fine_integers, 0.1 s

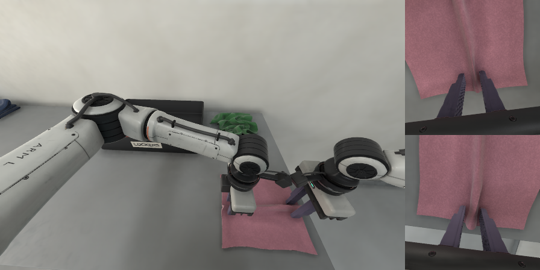R 335 -263 16, 0 0 -100, 100 4 0, 28. L 324 -67 16, 0 0 -100, -100 -4 0, 29. Base. Head 6 43. Camera 152 9 476, 73 7 -68, 10 -100 0
33514,-26317,1561,21719,22664,47,2847,32417,-6735,1582,22605,-21796,87,2864,0,0,0,989,7500

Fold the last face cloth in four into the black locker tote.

33458,-26340,1354,21751,22695,-32,2815,32503,-6716,1382,22606,-21797,64,2827,-26,0,0,1007,7491
